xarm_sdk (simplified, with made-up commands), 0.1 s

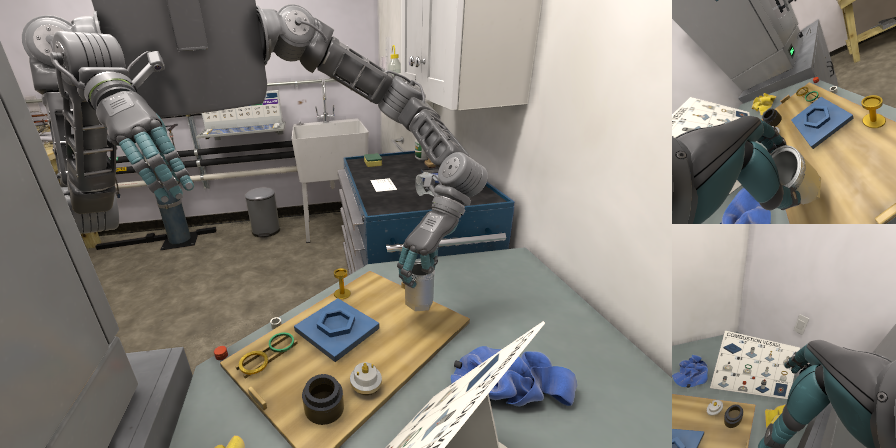R 466 -90 433, 12 31 -94, 99 3 14, 96, tips 15 -12 123, 21 106 124, 4 106 125, -13 107 122. L 484 323 141, 0 0 -100, -25 97 0, 52, tips 14 -14 125, 25 -81 125, 7 -80 125, -10 -43 56. Base. Camera 1035 -87 589, -84 34 -43, 41 91 -7
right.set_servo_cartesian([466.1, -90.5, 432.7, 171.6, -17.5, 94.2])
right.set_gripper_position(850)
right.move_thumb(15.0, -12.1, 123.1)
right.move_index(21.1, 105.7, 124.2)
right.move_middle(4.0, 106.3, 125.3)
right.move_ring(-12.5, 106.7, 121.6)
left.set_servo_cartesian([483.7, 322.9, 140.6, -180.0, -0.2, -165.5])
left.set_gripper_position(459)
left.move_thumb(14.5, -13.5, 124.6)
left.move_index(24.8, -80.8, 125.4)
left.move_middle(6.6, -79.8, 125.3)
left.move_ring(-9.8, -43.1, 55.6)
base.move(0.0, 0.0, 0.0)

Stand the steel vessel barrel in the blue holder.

right.set_servo_cartesian([466.6, -90.2, 432.7, 171.6, -17.5, 94.2])
right.move_index(21.1, 105.6, 124.3)
right.move_ring(-12.6, 106.7, 121.6)
left.set_servo_cartesian([465.5, 271.6, 154.6, -179.4, -0.1, -163.0])
left.set_gripper_position(325)
left.move_thumb(19.6, -60.2, 108.0)
left.move_index(21.9, -55.3, 119.5)
left.move_middle(5.3, -56.2, 117.5)
left.move_ring(-9.8, -43.2, 55.5)
